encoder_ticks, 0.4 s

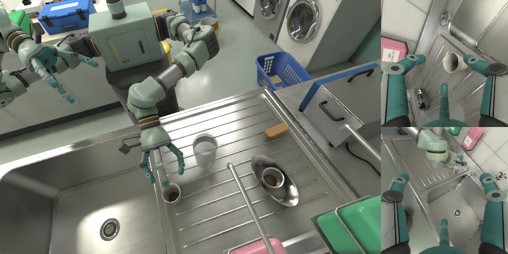R joints 92 53 -35 128 -120 105 -77, 436 -163 290, 62 57 -54, 60 -79 -13, 142, tips 0 -82 147, 71 41 147, -71 41 147. L joints 105 11 -104 79 -150 76 -60, 735 15 115, 82 -1 -57, -29 -87 -41, 84, tips 0 50 146, 43 -25 146, -43 -25 146. Torso joints 262. Camera 940 72 626, -56 10 -82, 30 95 -9
3098,2646,1650,3509,688,3241,1167,142,0,-82,147,71,41,147,-71,41,147,3245,2170,864,2943,346,2917,1369,84,0,50,146,43,-25,146,-43,-25,146,262

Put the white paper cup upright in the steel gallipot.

3099,2646,1650,3509,688,3241,1167,142,0,-82,147,71,41,147,-71,41,147,3175,2130,866,2805,347,2831,1340,76,0,48,146,41,-24,146,-41,-24,146,262
